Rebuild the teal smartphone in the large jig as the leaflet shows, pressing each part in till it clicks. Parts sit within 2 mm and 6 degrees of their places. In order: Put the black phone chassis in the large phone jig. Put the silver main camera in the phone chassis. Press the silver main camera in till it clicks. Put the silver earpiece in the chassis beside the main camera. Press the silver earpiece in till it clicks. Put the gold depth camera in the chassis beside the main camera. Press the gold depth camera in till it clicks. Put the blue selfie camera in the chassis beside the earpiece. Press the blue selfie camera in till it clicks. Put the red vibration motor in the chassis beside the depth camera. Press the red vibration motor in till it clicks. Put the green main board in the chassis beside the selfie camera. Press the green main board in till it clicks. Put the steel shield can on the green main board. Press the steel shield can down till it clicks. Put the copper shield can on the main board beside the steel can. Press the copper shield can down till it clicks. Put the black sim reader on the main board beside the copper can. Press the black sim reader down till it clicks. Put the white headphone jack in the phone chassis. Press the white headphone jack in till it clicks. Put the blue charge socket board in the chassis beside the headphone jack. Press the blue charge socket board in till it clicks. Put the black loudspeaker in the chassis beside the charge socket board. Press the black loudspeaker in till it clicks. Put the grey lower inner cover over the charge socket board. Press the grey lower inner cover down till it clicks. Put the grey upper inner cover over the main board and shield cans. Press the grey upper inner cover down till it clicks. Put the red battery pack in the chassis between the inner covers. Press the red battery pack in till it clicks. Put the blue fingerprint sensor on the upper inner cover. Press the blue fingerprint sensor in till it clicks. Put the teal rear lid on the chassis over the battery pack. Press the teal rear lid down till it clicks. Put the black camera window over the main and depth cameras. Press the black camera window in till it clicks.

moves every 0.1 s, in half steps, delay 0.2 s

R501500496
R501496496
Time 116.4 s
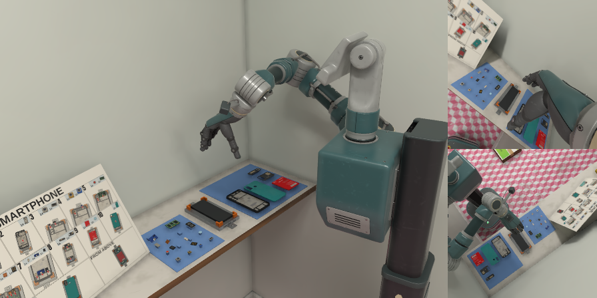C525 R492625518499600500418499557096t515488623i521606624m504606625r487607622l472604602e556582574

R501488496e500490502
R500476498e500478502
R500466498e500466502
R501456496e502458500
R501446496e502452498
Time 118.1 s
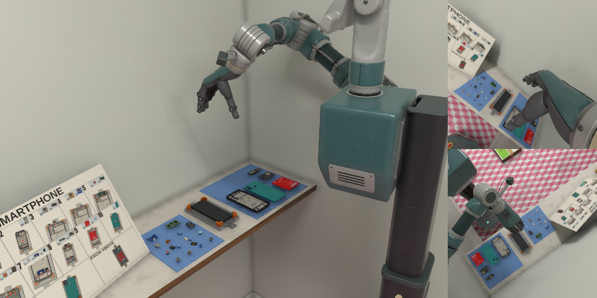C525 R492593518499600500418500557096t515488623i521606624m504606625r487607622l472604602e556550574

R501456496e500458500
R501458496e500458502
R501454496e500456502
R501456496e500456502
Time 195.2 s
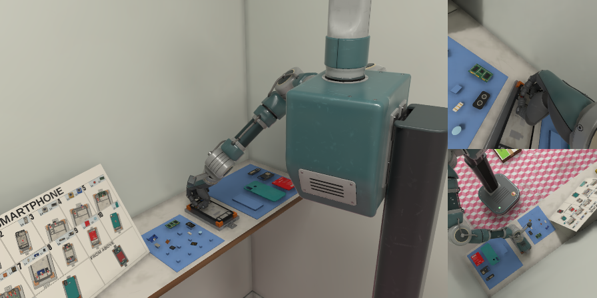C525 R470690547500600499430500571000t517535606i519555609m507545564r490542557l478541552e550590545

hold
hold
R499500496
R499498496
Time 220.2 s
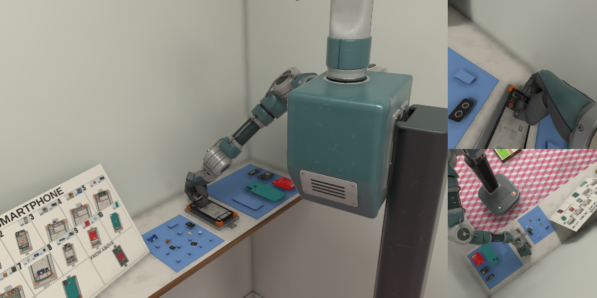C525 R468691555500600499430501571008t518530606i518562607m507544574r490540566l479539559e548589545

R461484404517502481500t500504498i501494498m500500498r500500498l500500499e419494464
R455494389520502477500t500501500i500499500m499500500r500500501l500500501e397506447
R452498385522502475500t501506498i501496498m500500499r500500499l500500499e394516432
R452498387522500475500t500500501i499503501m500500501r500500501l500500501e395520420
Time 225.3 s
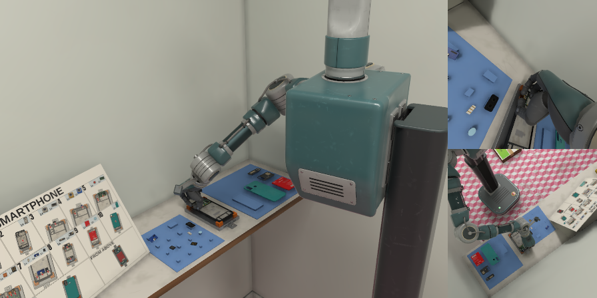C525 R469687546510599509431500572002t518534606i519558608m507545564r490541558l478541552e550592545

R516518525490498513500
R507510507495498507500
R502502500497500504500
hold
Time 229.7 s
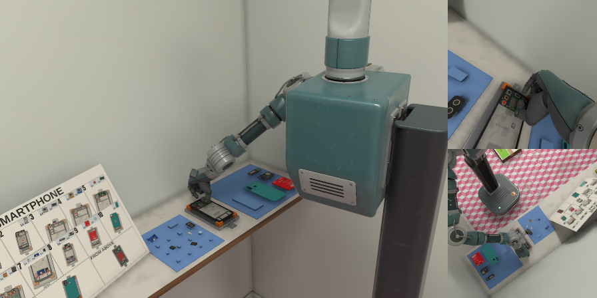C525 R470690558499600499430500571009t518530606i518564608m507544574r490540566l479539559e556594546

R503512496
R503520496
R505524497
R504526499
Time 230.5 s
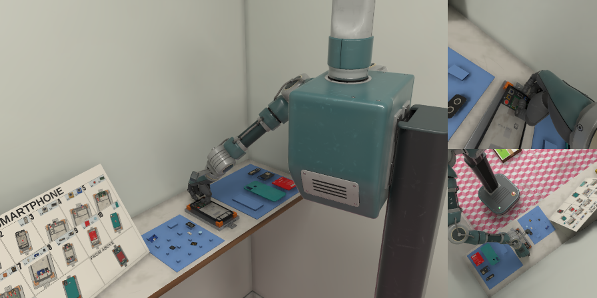C525 R470692557499600499430500571007t517532603i518564608m507544574r490540566l479539559e554595545

Rt501495506
R504512499t501493507i500502500
R504496499
R504482488502498500500t501493507
R503476466502492500500t500493505
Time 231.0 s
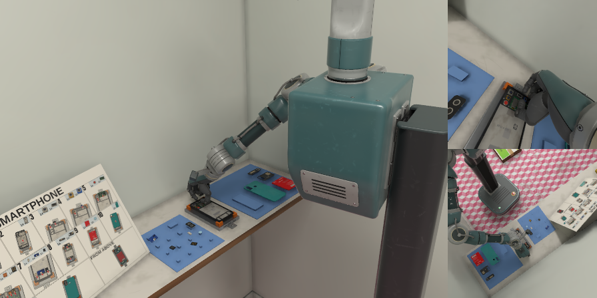C525 R470691558499600499430500571009t518530606i518565608m507544574r490540566l479539559e555594545

R502476438502484500500
R498482415500476500500t500501497e500490502
R496492400500474500500t500504496e492496499
R495498396500472500500
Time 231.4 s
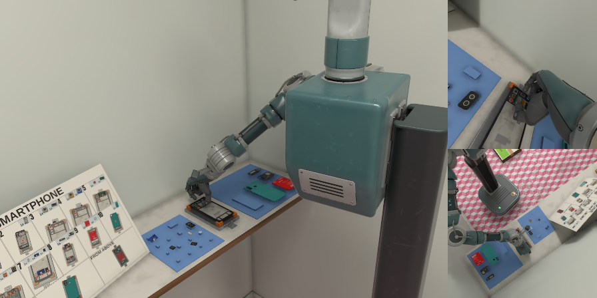C525 R470687548499600500423500564016t518524610i518566608m507544574r490540566l479539559e557592546

R497502396500472500500
R496500398500472500500t500501499
R497500396500474500500e477510490
R497502396500474500500e471508489
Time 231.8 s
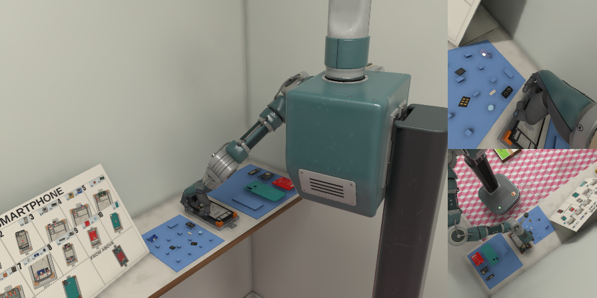C525 R469687528499600500412499548012t518528607i518566608m507544574r490540566l479539559e554594545

R495508404498472500500
R497518420498472500500
R499526443500476500500
R501528468500480500500
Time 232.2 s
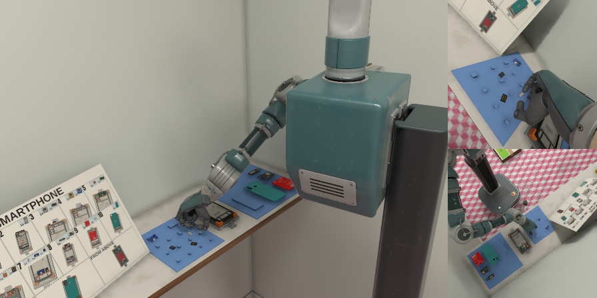C525 R468689509499600499405500531012t518528606i518566608m507544574r490540566l479539559e549596543

R500522486500486500500
hold
hold
hold
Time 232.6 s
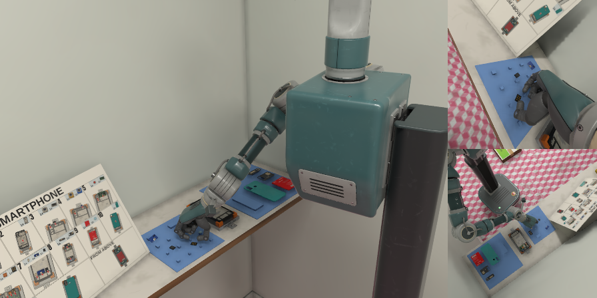C525 R468693505500600499402500521012t518528606i518566608m507544574r490540566l479539559e547599541

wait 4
R500500500
hold
hold
hold
R501512496
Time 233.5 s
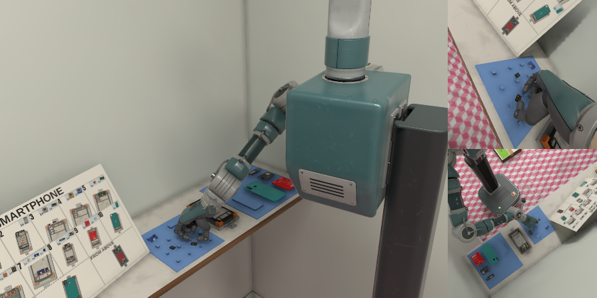C525 R468693506500600499402500521012t518528606i518566608m507544574r490540566l479539559e548599542

R501522496
R501524496
R500514498
R500508498
Rt499500500
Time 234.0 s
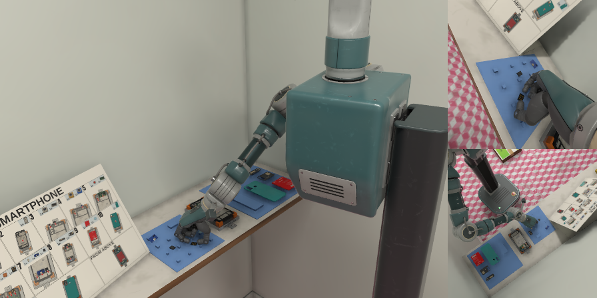C525 R468697505500600499402500521011t518528606i518565607m507544574r490540566l479539559e547601540

R502504498i499501501
hold
hold
Rt500505500i500496501
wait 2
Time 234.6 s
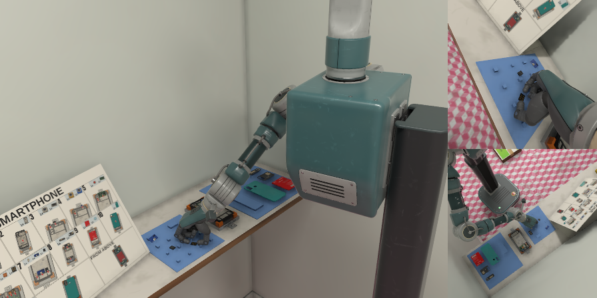C525 R468697505499600499402499521011t518528606i518565607m507544574r490540566l479539559e547602540

Rt500502500i500495500
Rt500498500i500500501
R507504497t500499499i500498499m500500499r500500499l500500499
Rt501502498i501496498m500500497r500500497l500500497
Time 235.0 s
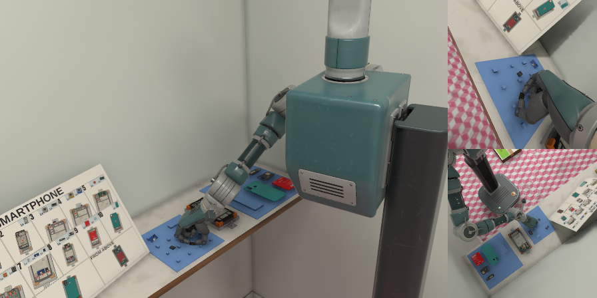C525 R467697506499600499402499521006t517532606i518563608m507544574r490540566l479539559e547601540

Rl501500497
Rt500503499m500500497r500500497
Rm500500497r500500497l501501498
Rm500500497l500500498
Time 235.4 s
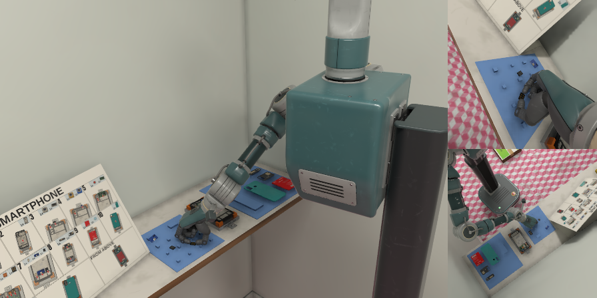C525 R468697506499600499402499521006t518532606i518562607m507544571r491540564l479539557e547602540

Rm500500497r500500497l500500498
Rm500500497r499500497l500500498
hold
hold
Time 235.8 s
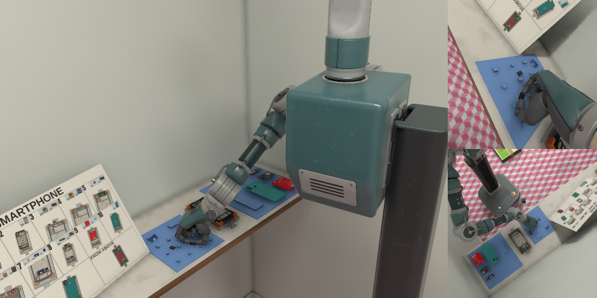C525 R468697506499600499402499521006t518532606i518562607m507544567r491540560l479539554e547602540

R502500498m500501499r500501499l500501499
hold
R503500496
R503498496i500496499r500502499l500501499
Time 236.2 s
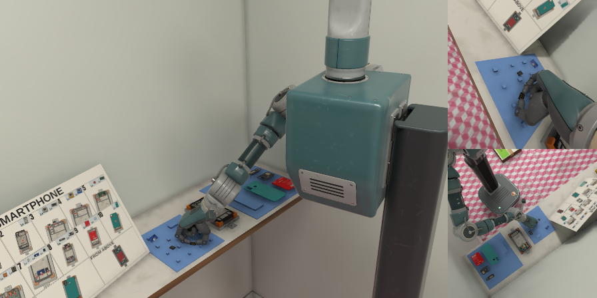C525 R468697506499600499402500521006t518532606i518562607m507545565r490540558l479540553e547601540

R503492496
R502482500
R501464506500506500500
R503452519500512500500
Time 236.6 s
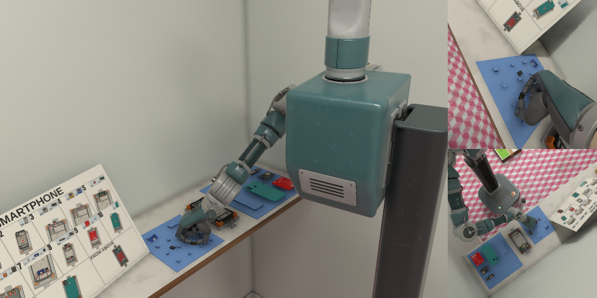C525 R468696506500600499402500521006t518532606i518562608m507545565r490542557l478541552e548601541

R509454546500520500500
R512466577502524500500e531466521
R517482596500528500500
R516492600500528500500
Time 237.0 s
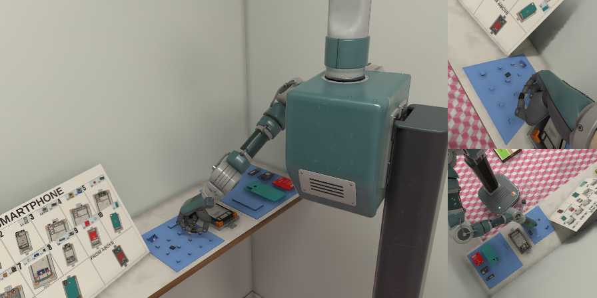C525 R470687515499600499405499533006t518532606i518562608m507545565r490542557l478541552e553595544

R518500598500528498500
R517500598500526498500e525488508
R517500598502526500500e521486507
R517498598502528500500
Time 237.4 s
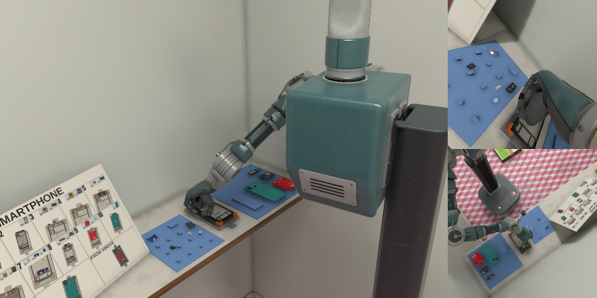C525 R473687535500600499413501550006t518532606i518562608m507545565r490542557l478541552e559592547

R516504586502528500500
R513506571500526500500
R509514546500522500500
R506514527502518500500
